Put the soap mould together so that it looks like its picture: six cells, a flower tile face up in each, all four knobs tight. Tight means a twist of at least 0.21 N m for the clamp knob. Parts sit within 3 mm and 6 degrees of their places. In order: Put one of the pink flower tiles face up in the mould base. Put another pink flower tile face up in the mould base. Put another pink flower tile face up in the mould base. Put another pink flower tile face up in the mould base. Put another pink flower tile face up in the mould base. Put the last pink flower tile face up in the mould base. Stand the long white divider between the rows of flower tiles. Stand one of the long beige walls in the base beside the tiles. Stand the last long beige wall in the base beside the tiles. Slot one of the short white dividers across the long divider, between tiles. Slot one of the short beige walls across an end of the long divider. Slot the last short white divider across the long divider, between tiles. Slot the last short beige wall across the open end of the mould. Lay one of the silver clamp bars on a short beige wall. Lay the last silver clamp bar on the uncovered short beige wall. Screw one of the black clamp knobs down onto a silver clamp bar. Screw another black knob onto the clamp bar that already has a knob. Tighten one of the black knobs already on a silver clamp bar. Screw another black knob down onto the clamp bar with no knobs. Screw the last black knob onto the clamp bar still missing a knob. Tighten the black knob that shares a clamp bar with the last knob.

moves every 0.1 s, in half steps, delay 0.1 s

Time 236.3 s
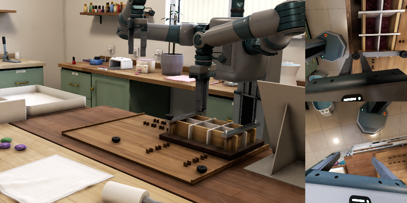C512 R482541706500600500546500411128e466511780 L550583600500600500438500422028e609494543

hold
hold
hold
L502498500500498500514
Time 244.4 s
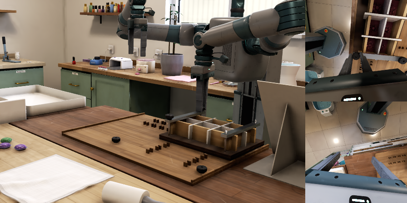C512 R482541706500600500546500411128e466511780 L550583600500600500442500419029e609494543

hold
hold
hold
L502498500500502500515
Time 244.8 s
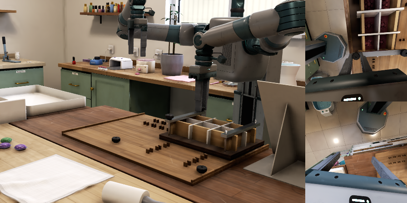C512 R482541706500600500546500411128e466511780 L550583600500600500437500422029e609494543

L502498500500502500507
hold
hold
L502498502498474500500
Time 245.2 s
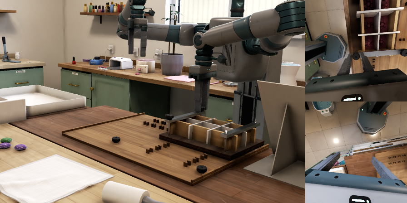C512 R482541706500600500546500411128e466511780 L550583599500600500436500423036e609494543

L502498502498430500500e491494502
L502498502500388500500
L502498502500364500500e495492503
L502500500500354500500
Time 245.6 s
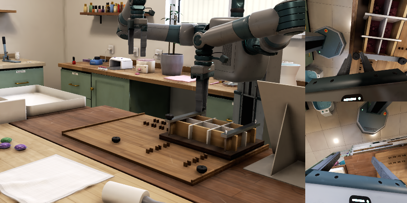C512 R482541706500600500546500411128e466511780 L550583600500600500469500405036e609493543

L502500500500350500500e495494503
L502500500500348500500
L502498502500348502500e498492502
L502498502500350502500
